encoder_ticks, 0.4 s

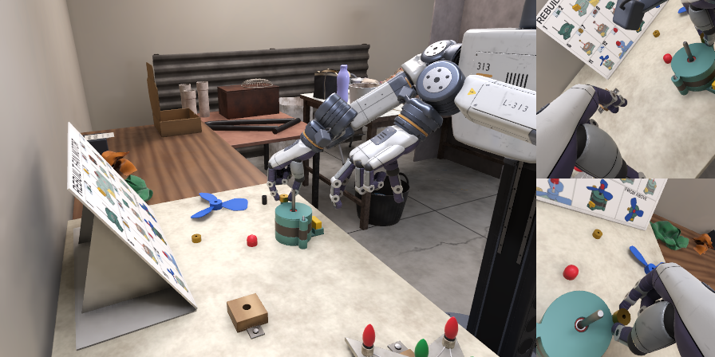R joints 52 26 -53 104 17 -110 80, 588 -154 83, 4 0 -100, 82 -58 3, 7, tips 14 31 124, 16 63 125, 6 44 67, -10 40 59, -22 40 54. L joints 80 39 -76 117 55 -80 57, 529 73 162, 0 0 -100, -94 34 0, 96, tips 15 11 123, 24 -104 125, 6 -104 125, -10 -40 66, -21 -39 60. Torso joints 666. Base. Camera 942 578 462, -36 -85 -38, -92 40 -2
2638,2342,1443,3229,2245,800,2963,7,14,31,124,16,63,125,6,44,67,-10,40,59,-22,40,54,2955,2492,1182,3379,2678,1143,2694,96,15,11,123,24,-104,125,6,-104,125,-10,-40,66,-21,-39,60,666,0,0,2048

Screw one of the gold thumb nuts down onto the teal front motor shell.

2636,2439,1440,3282,2360,997,2737,13,14,28,124,16,66,125,6,44,69,-10,40,61,-22,40,55,2956,2493,1183,3378,2679,1143,2692,96,15,11,123,24,-105,125,6,-104,125,-10,-40,66,-21,-39,60,665,0,0,2048
